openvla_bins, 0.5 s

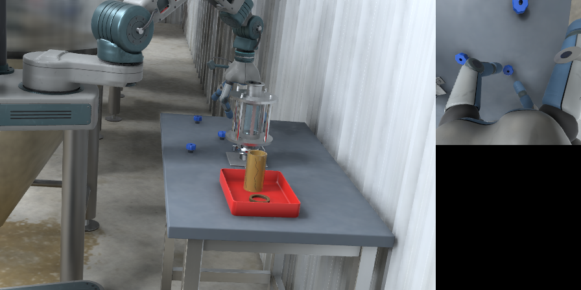R 62 -100 1989, -10 95 31, 80 -11 58, 40, tips 0 -30 157, 124 0 138, 0 29 157, -124 0 139. Camera 577, 10 -95 -31

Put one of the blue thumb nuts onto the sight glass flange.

128 137 129 128 128 128 63 128 128 128 128 128 128 128 128 128 128 128 128
